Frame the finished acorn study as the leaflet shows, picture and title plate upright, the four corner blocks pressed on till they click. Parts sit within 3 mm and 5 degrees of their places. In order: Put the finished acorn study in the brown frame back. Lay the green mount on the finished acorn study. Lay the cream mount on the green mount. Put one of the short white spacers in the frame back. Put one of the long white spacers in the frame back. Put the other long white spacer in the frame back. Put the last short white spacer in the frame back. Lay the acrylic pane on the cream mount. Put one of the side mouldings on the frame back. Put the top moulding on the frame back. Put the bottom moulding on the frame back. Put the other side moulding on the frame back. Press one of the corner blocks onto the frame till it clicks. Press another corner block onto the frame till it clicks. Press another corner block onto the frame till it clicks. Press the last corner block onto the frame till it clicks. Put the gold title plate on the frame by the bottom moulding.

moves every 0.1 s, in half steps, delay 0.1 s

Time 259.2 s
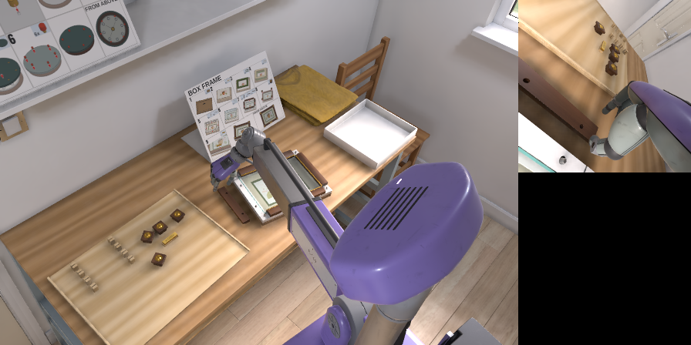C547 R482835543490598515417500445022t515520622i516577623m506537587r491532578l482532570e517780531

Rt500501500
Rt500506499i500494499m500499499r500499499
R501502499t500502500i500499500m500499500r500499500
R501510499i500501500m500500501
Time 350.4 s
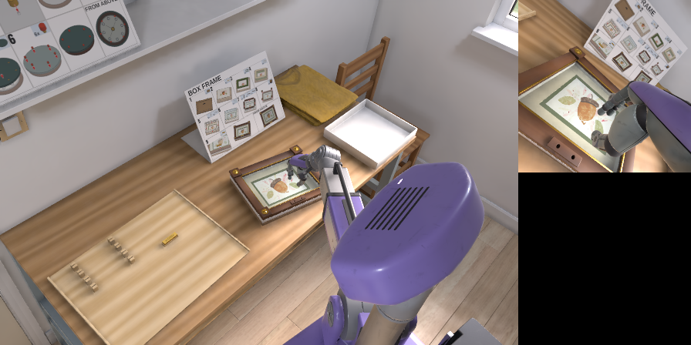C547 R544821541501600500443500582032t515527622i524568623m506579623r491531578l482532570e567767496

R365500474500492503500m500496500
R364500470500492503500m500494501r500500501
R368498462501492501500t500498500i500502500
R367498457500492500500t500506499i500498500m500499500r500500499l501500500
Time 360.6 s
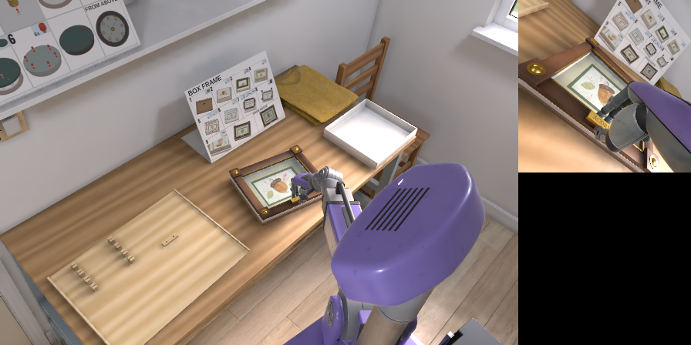C547 R551831529500600501446499584009t515535622i524560622m505559623r492528564l483531556e569775483

hold
hold
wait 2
Rt500507497i500497499m500495498
Rt500501500i500501500m500501500r500500499
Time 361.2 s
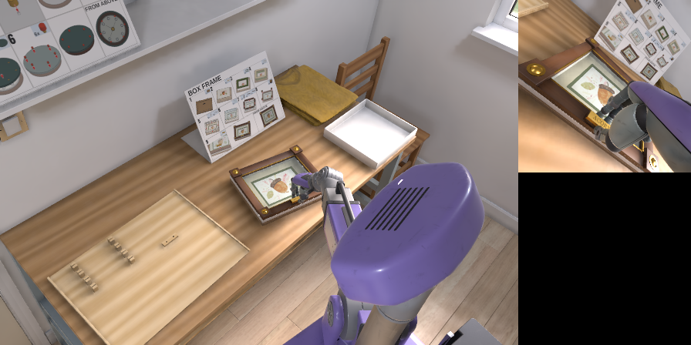C547 R551831529500600501446500584009t515535622i524560622m505559623r492528564l483531556e569775483

Rt500499500r500500501
Ri500501500m500501500r499500500
Rt500499500i500501500m500501500r500500499
Ri500502500m500501500r500500499
R501498499t500495500i500505500m500505500r501500500l500500501
Rt500491500i500510501m500509500r500501506l500501505
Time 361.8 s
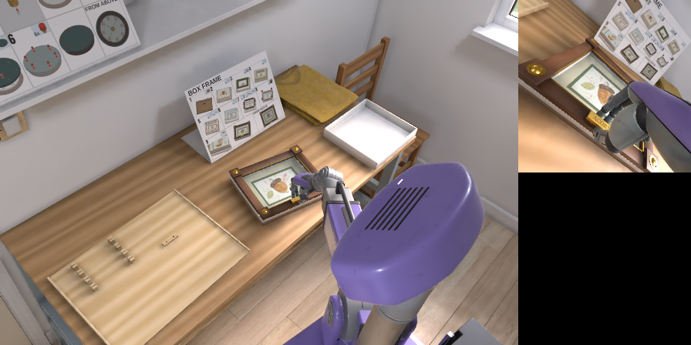C547 R551831529500600501446500584014t515533622i524562622m506561623r492528565l483531556e569775483

Rt500489500i500513501m500512500l500500505
Rt500488500i500513501m501512500l500501509
Rt500489500i500513500m501512500r499502508l499501507
Rt500488500i500512500m500511500r499501504l500501505
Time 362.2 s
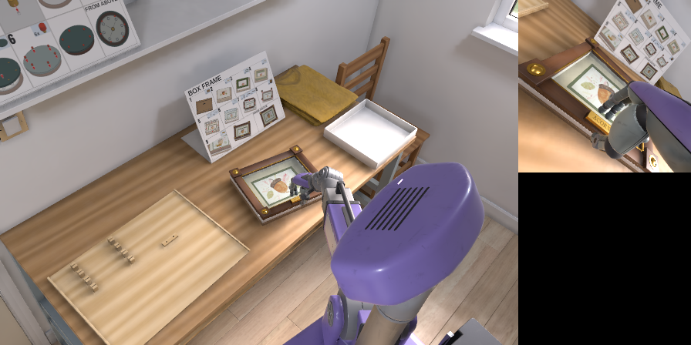C547 R551831529500600501446500584037t515522622i524575623m506573623r492529570l483531562e569774483

Rt500488500i500512499m500511500r499501503
Rt500490500i500510499m500510500r500501503l500501502
Ri500505499l500501502
Ri500501500l500501502
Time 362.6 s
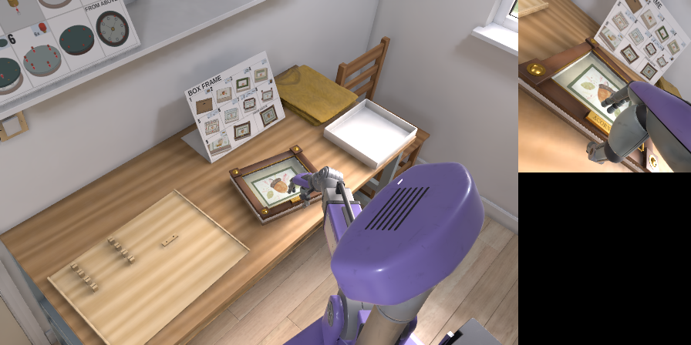C547 R551831529500600501446500584065t515508622i524590623m506587623r491531576l482532567e569774483

Ri500498501l500500503
hold
hold
hold
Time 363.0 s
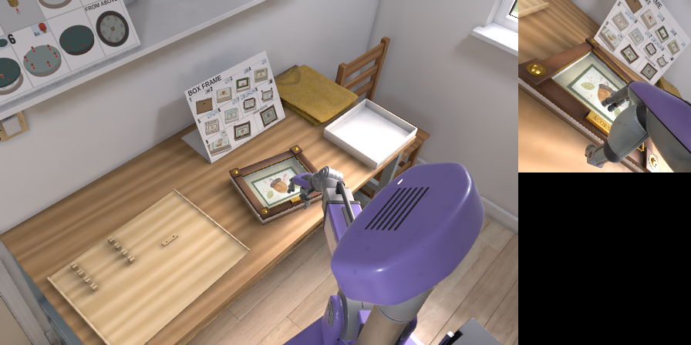C547 R551831529500600501446500584070t515505622i524590623m506590623r492531578l482532570e569774483

hold
R500498500
R500486500
R500468500
R501442499
R501416499
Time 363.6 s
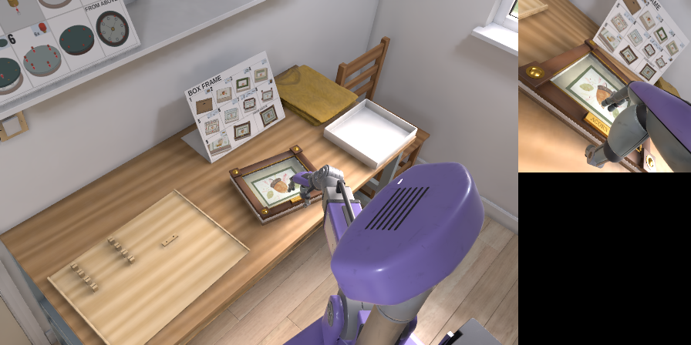C547 R551828529500600501447500585070t515505622i524590623m506590623r492531578l482532570e569772483

R501394499
R500376500
R500376500
R500384500
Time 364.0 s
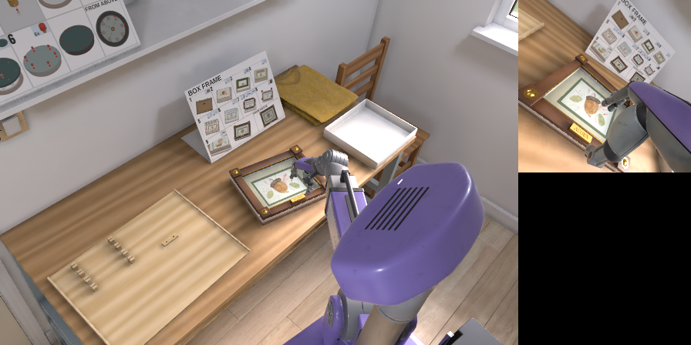C547 R551808529500600501447499585070t515505622i524590623m506590623r492531578l482532570e569756482

R500406500
R500434500
R500462500
R500482500
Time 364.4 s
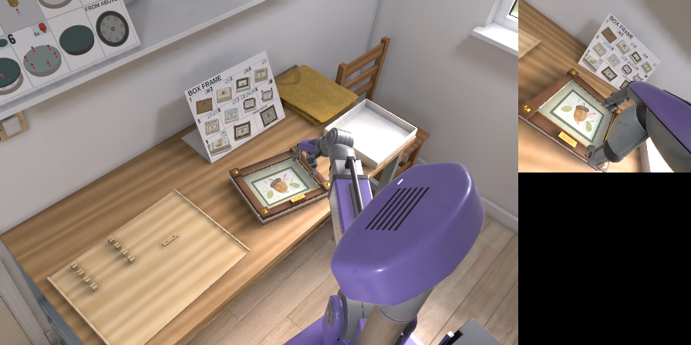C547 R551788529501600501447499584070t515505622i524590623m506590623r492531578l482532570e569740482

hold
hold
hold
hold
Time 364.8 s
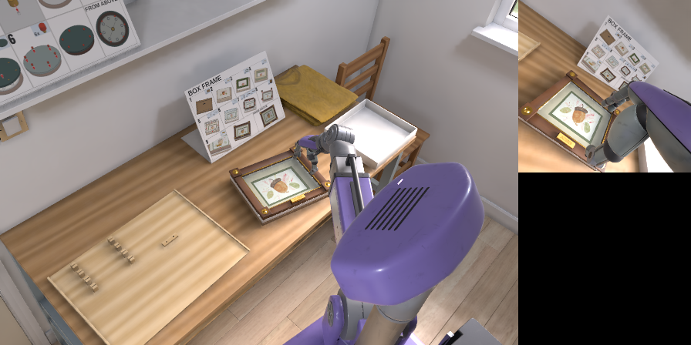C547 R551786529500600501446500584070t515505622i524590623m506590623r492531578l482532570e569738482

hold
hold
hold
hold
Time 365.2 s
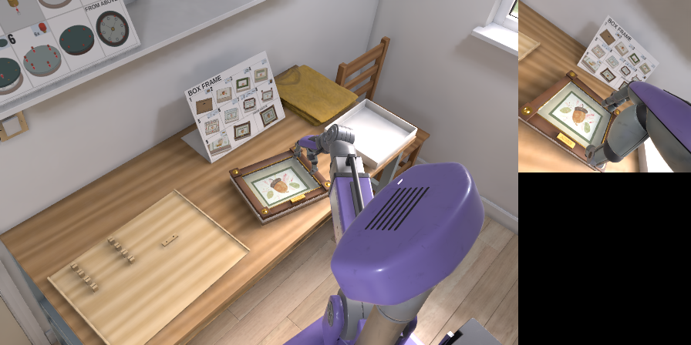C547 R551786529500600501446500584070t515505622i524590623m506590623r492531578l482532570e569738482

hold
hold
hold
hold
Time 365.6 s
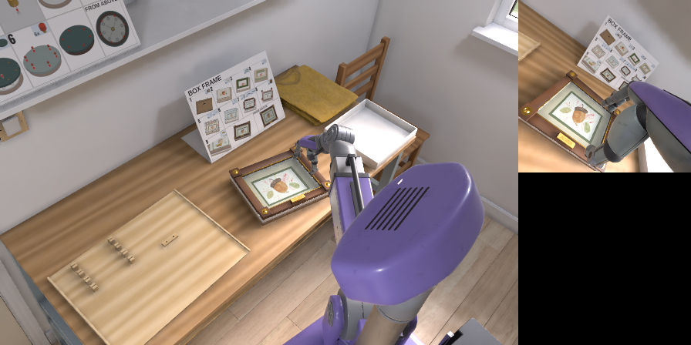C547 R551786529500600501446500584070t515505622i524590623m506590623r492531578l482532570e569738482

done
